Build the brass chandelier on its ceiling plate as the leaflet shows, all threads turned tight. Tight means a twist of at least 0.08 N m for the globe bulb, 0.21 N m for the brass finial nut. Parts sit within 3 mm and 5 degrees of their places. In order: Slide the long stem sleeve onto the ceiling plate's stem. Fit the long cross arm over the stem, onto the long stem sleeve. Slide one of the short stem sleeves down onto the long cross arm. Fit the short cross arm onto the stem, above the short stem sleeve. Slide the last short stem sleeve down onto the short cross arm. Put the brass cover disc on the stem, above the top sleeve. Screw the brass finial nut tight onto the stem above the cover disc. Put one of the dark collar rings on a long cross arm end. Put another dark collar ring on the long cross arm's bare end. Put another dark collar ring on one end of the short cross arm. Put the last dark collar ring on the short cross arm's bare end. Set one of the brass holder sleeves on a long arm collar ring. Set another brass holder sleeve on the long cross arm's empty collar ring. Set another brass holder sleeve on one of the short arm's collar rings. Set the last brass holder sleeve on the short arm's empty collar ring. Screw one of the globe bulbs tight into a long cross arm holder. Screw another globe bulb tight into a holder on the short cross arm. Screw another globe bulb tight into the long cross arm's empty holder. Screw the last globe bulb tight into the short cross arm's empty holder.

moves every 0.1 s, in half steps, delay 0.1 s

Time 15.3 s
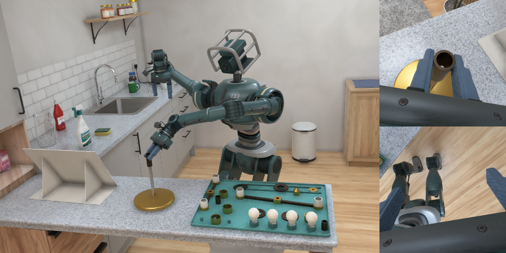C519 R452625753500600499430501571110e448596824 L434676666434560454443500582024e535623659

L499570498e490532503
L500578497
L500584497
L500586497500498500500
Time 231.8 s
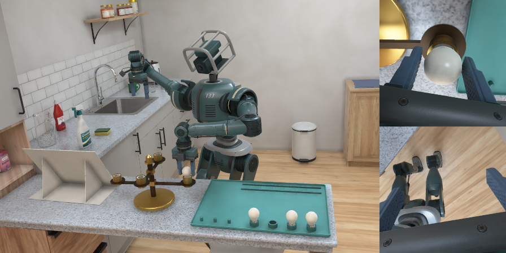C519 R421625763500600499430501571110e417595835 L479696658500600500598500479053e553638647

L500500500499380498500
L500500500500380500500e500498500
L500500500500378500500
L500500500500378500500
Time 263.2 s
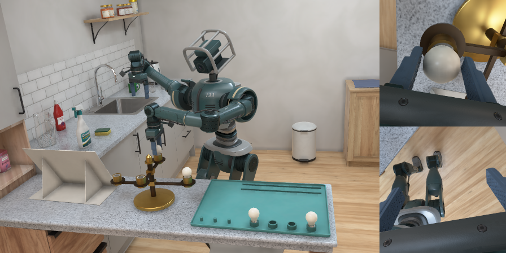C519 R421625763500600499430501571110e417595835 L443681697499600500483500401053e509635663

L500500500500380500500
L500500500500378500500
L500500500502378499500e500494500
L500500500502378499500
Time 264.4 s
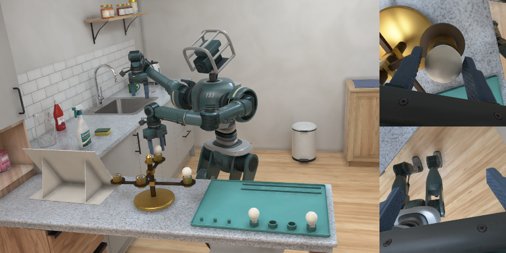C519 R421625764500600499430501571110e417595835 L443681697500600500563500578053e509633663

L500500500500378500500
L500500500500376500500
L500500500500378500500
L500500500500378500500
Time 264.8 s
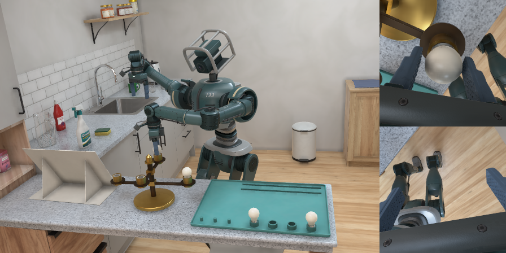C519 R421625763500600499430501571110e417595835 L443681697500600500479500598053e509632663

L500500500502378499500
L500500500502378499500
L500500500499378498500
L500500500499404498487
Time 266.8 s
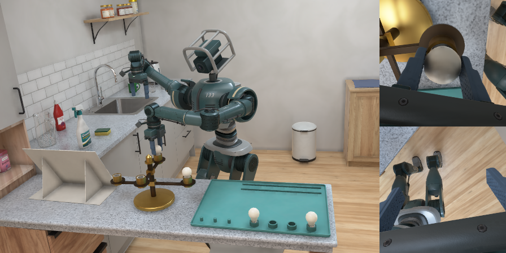C519 R421625764500600499430501571110e417595835 L442681698499600500570501571043e509634663

L500500497500614500500
L500500497500614500500
L500500497500616500500
L499500496501616502500
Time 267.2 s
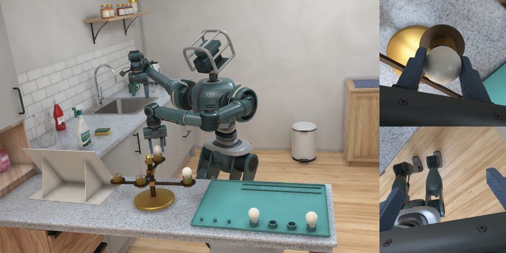C519 R421625764500600499430501571110e417595835 L443681698500600500600500495043e509634663

L499500496501614502500
L499500496500600503500
L499500496500578503500
L497500497500562503500
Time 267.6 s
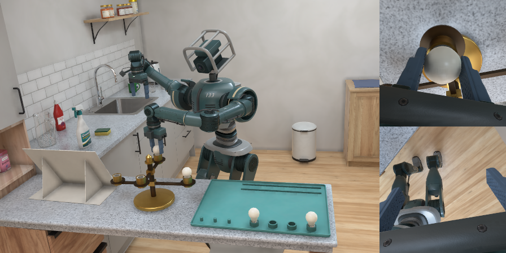C519 R421625764500600499430501571110e417595835 L443681698500600500568499427043e509635663

L497500497501554502500
L497500497501554502500
L497500497501554502500
L497500497501554502500
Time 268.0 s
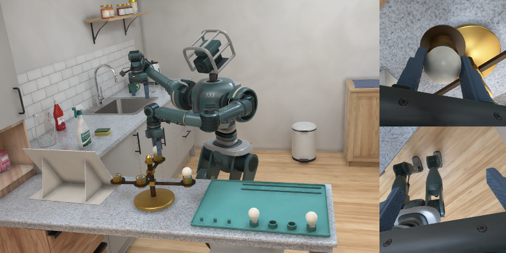C519 R421625764500600499430501571110e417595835 L443681698501600499534499406043e508635663

L497500497501554502500
L497500497501542502500
L502498499501522502500
hold
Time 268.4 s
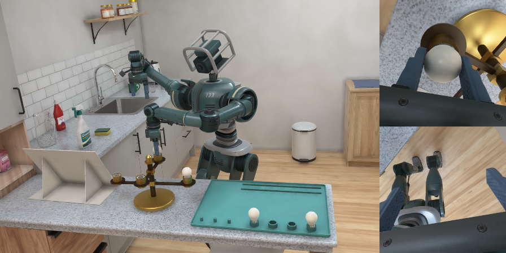C519 R420625764500600499430501571110e417595835 L442682698500600500503500400044e509635663

hold
L500500500500500500500
hold
hold
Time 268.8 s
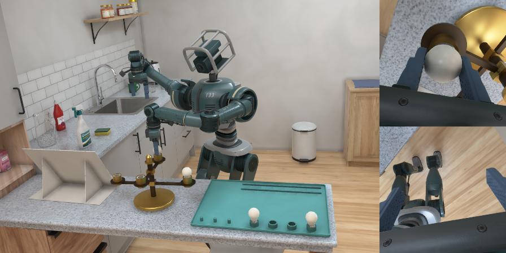C519 R421625763500600499430501571110e417595835 L442682698499600500502500400043e509635663

hold
L502500499500500500516
hold
hold
hold
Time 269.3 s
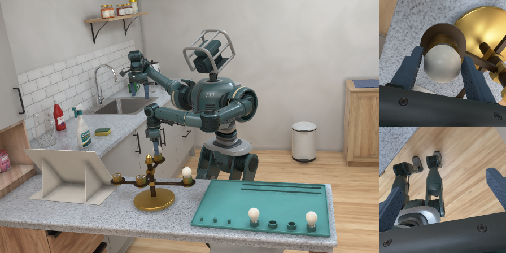C519 R421625763500600499430501571110e417595835 L443682697500600500502500400059e509635663

L500498500
L500476500500502500500
L502446499
L517416489497486500500
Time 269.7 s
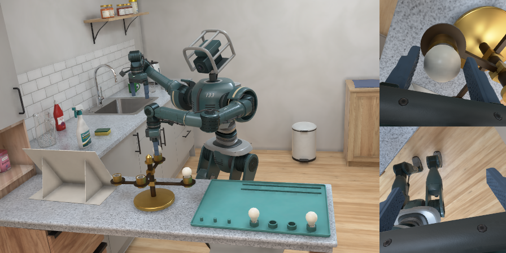C519 R421625763500600499430501571110e417595835 L442678697499600500501500400059e509632663

L537398475496468498500e528424490
L563402456496450498500e563406476
L585422440494436499500e587422467
L602454429493424498500e602456460
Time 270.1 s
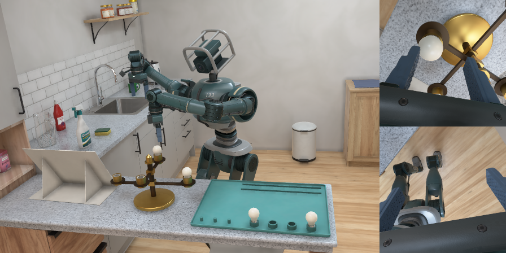C519 R420625764500600499430501571110e417595835 L452659691500600497528497404059e521616659

L610478423492416499504e613474461
L610500420490410500500e620486466
L611512421490406503500e621502473
L609524421490402503500e621512481
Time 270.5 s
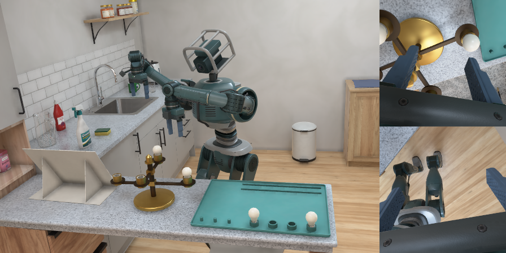C519 R421625763500600499430501571110e417595835 L475655675502600492578493438063e545613652

L607530422488398505500
L604536425488396507500
L601538427485398510500
L598540430486398511500
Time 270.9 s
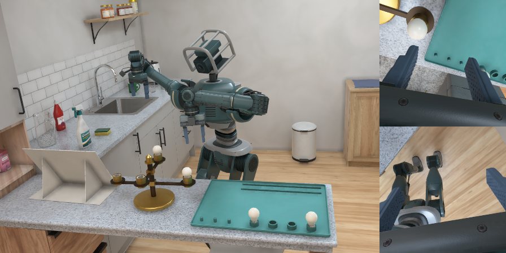C519 R421625763500600499430501571110e417595835 L497661659504599486600497508063e570619651

L595542433485398513500
L593544434483398514500
L592544435483398517500
L592544435484398518500
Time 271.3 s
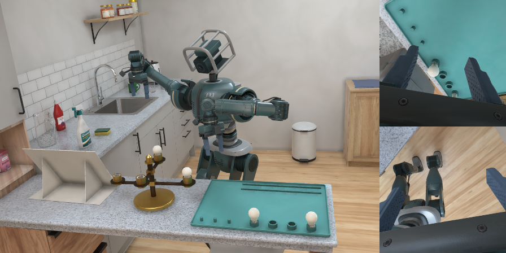C519 R421625763500600499430501571110e417595835 L517670645507597479568511573063e590628655

L590544434482400520500
L590546434482400522500
L590546434481400524500
L593548434480400526500
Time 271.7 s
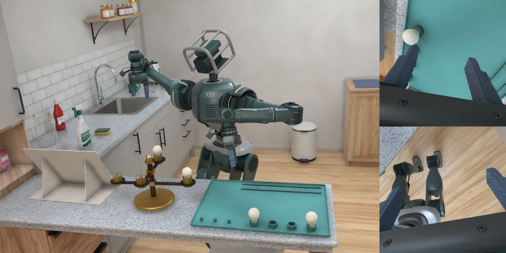C519 R421625763500600499430501571110e417595835 L537680631509596473499527596063e605636665

L595548433480402526500
Re499500498 L599548429479404528500e547526547
L601548427480406529500
L600548426479408531500
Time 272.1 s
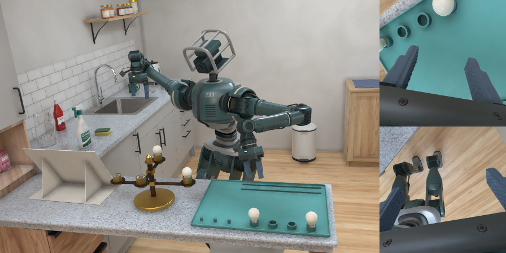C519 R421625763500600499430501571110e417595835 L557690617512594467432532566063e615641675

L604548425479412531500
L606544424480420529500e518512524
L606540424480424529500e509512514
L604534425482432528500e504512507
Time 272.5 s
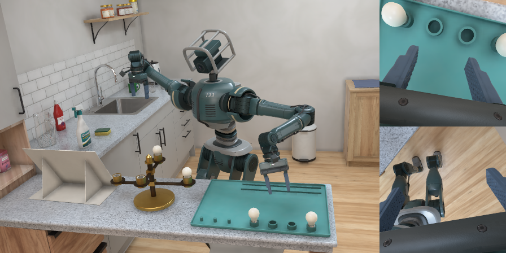C519 R421625764500600499430501571110e417595835 L579700601514591462402519508063e619643680

L600526426483442524500e496506495
L580518440488458517500
L554508458492474512500
L527500476495486507500
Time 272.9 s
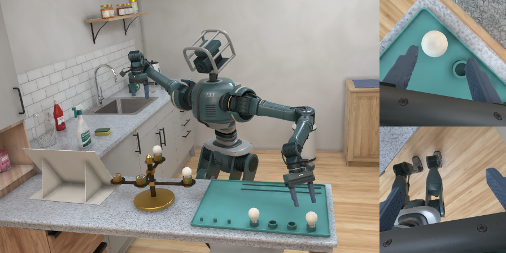C519 R421625763500600499430501571110e417595835 L599705588515590458405502470063e618644679

L513500487497494503500
L503500495
hold
hold
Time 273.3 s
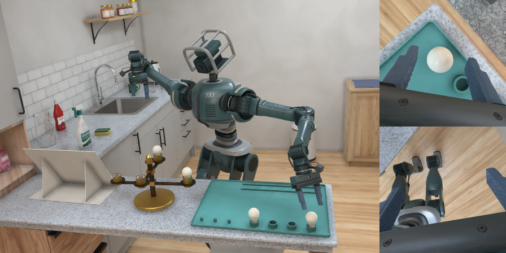C519 R421625763500600499430501571110e417595835 L602706585515589457406500466063e618644678

hold
L499526498
L499552496
L499564496
L500560497499498498500
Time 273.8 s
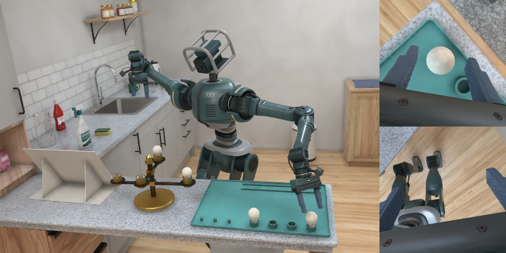C519 R421625763500600499430501571110e417595835 L601712585515589457406500466063e616642676

L500544500
L500526500500500500500
L500510500
L500504500
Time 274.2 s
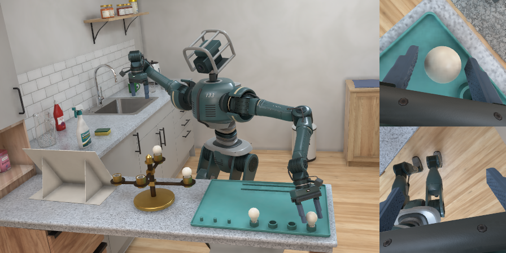C519 R421625763500600499430501571110e417595835 L601721585516589457406500465063e614641673

hold
L500500500500500500477
hold
hold
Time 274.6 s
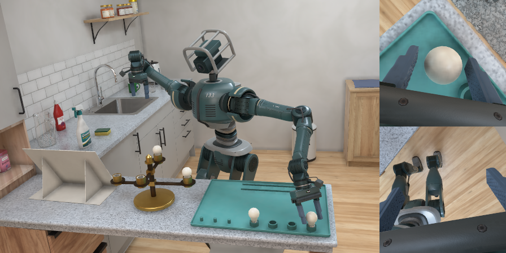C519 R421625763500600499430501571110e417595835 L601721585516589457406500466055e614641673

hold
hold
hold
L500500500500500500496
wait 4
L498472501
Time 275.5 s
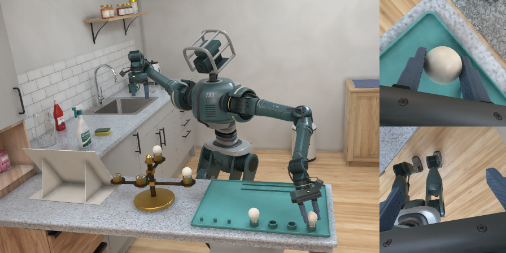C519 R421625763500600499430501571110e417595835 L601721585516589457406500466043e614641673

L493444504500502500500
L462430520500506500500
L428430538500512500500
L403432549502518499500
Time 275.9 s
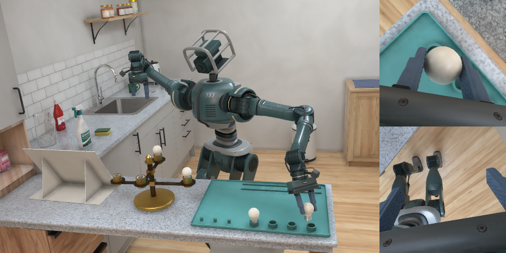C519 R421625763500600499430501571110e417595835 L594708589514589456405500470043e618642679

L395440552502522499500
L391446556500524500500
L391448559501524502500
L388448559503526500500
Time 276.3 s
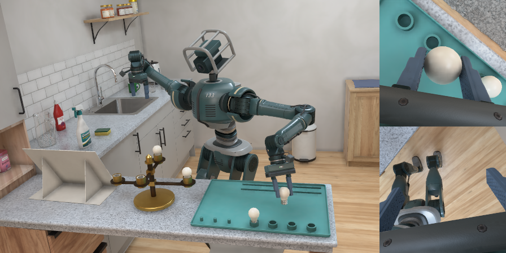C519 R421625763500600499430501571110e417595835 L571695600507589454401500486043e619642680

L385450558503530500500
L385454558503532500500
L386454560500532500500
L386454560500532500500
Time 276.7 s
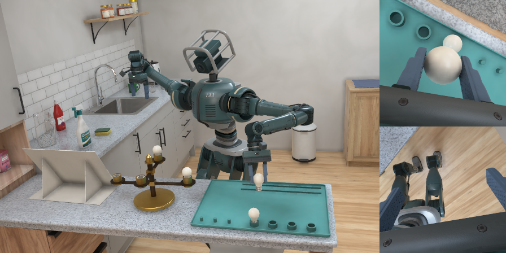C519 R421625763500600499430501571110e417595835 L548685612497589454400500508043e615639674

L386454560500532500500
L386454560501534502500
L386456560501534502500
L386456560503536500500e434468451
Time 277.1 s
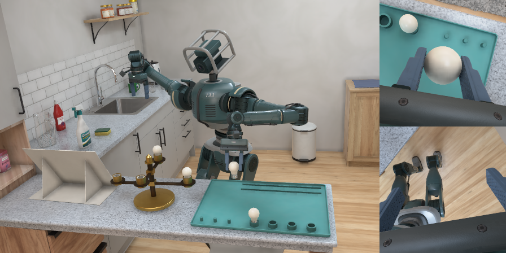C519 R421625763500600499430501571110e417595835 L524675625486589457405500531043e604636664

L385458561502536499500e424458451
L385458561500534500500
L386458560498534501500
L386458560501534502500
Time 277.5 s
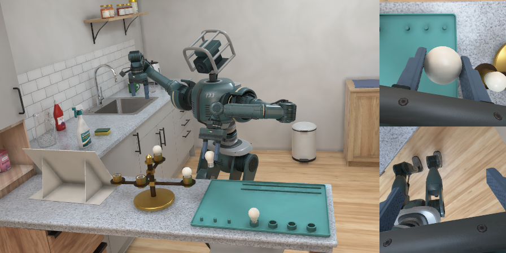C519 R420625763500600499430501571110e417595835 L499666637476589462416501554043e587627654

L386462563501532502500
L386464563501530502500e397458481
L386464563500530500500e396458490
L386466563500530500500e392462498
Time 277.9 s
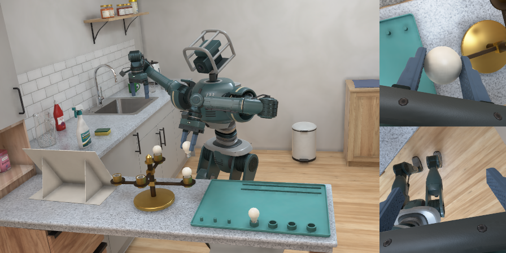C519 R421625763500600499430501571110e417595835 L475658650468590469430500572043e565618650

L384468564500528503500e391466506
L384470564500526503500
L384472564500524503500
L387478561501520502500
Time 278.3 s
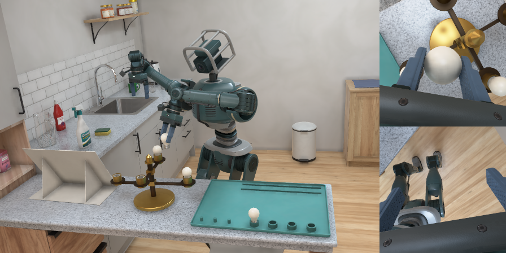C519 R421625763500600499430501571110e417595835 L451652664462589475445500584043e542612653

L395484558500518500500
L417490545500514500500
L444494530500508503500
L472496513
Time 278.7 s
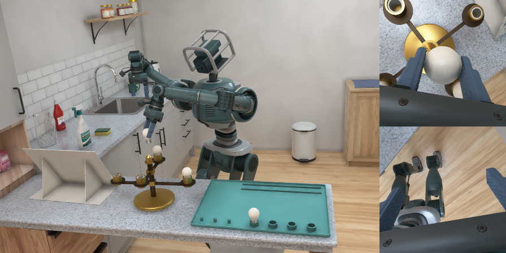C519 R420625764500600499430501571110e417595835 L433650674460589479454500589043e524611659

hold
L500500500500500500500
hold
hold
B502496500
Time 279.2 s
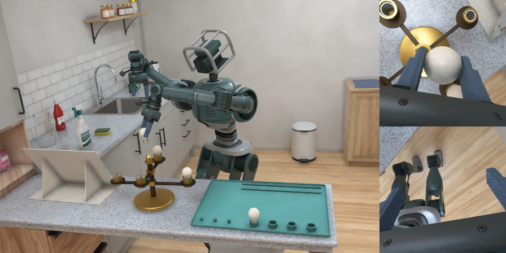C519 R421625763500600499430501571110e417595835 L432649674460589479454500589043e523611659

B506490500
L497500500 B511482500
B516475500
B519470500
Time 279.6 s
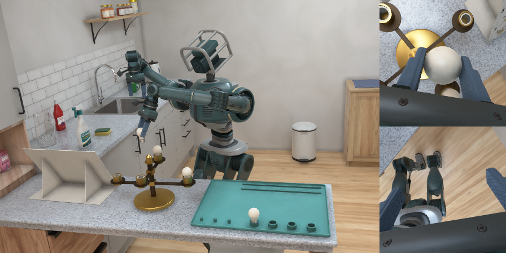C519 R413625765500600499430501571110e409595837 L424649676460589479454500589043e516611661

B520467500
L500500500 B521466500
B521466500
B520469500
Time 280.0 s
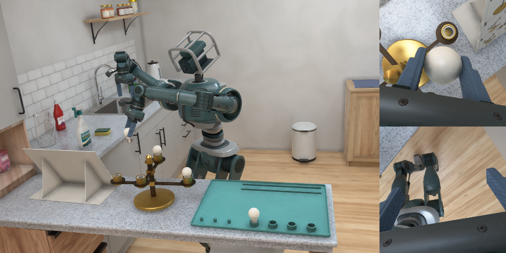C519 R397625769500600499430501571110e393595841 L408649680460589479454500589043e500611665

B517472500
B514478500
B510484500
B505491500
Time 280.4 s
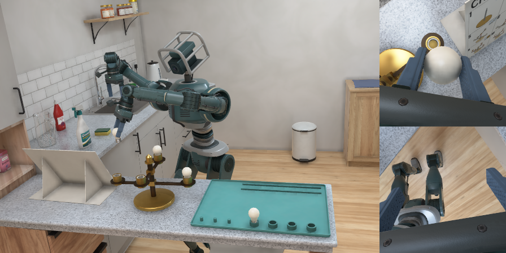C519 R385625772501600499430501571110e382595843 L396650683460589479454500589043e488611668

hold
hold
hold
hold
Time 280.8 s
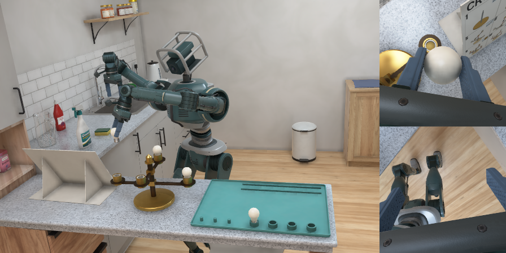C519 R385625772500600499430501571110e381595844 L396649683460589479454500589043e488611668

hold
hold
hold
L500526500
L502556499
